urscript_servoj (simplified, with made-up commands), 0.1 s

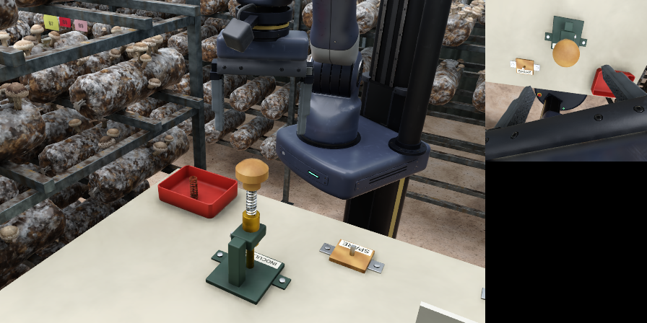R joints -36 34 55 0 91 162, 478 300 246, 0 0 -100, 81 -59 0, 101. Torso joints 478. Camera 789 758 492, -46 -74 -49, -85 52 1
servoj([-0.6225, 0.5851, 0.9665, -0.0022, 1.5897, 2.8269])
rq_move(21)
set_torso([0.478])

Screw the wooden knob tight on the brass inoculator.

servoj([-0.6216, 0.4599, 1.0933, -0.0022, 1.5907, 2.8261])
rq_move(0)
